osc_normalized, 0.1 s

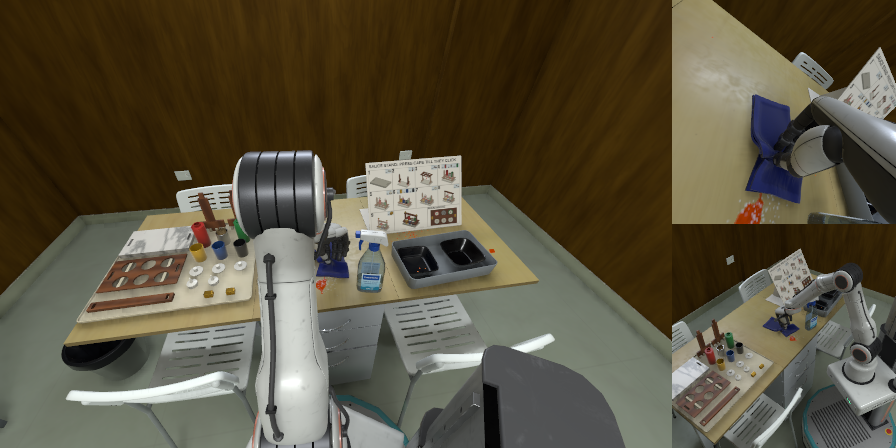R 247 -548 31, -15 -2 -99, 10 -99 1, 1, tips 20 54 177, 30 76 179, 6 75 178, -18 70 173, -39 73 155. Base. Head -68 39. Camera -28 75 754, 28 -72 -64, -93 -37 0

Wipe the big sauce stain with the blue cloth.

[-0.045, 0.033, -0.009, -0.005, 0.007, 0.002, 1.00, 0.000, 0.000, 0.000, 0.000, 0.000, 0.000, 0.000, 0.000, 0.000, 0.000, 0.000, 0.000, 0.000, 0.000, 0.000, 0.000, 0.000, 0.000, 0.000, 0.000]
